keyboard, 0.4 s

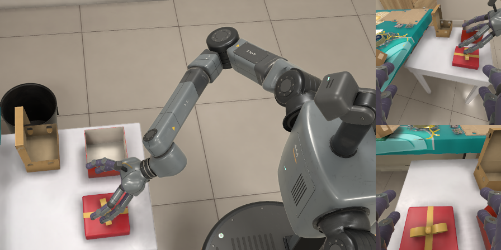R -134 1592 775, -80 59 -14, -17 1 99, 149, tips 22 -84 176, 22 84 176, -22 84 176, -22 -84 176. L -125 1465 459, -40 59 70, 90 13 41, 151, tips 22 88 176, 22 -88 176, -22 -88 176, -22 88 176. Camera 1725, 7 84 54, 100 -9 0

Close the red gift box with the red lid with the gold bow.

R> d7 f12 s7
